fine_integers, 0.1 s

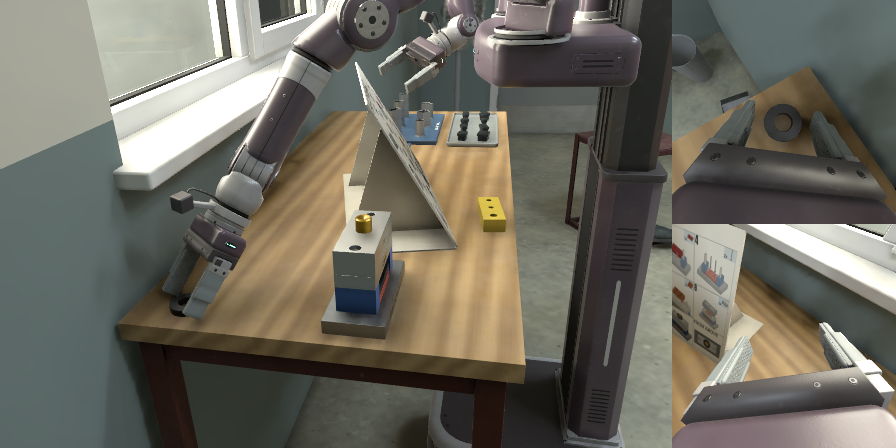R 349 -223 201, 68 59 -44, 73 -62 30, 94. L 551 561 21, 41 49 -77, 76 -65 -1, 78. Base. Camera 110 1227 471, 25 -88 -41, -97 -25 -6
34852,-22273,20077,-21706,-12572,-15378,9400,55059,56144,2094,-24608,-11288,-8898,7766,0,0,0

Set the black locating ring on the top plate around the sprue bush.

34869,-22264,20069,-21701,-12577,-15393,9400,55067,56158,2095,-24610,-11288,-8899,3766,-8,-8,0
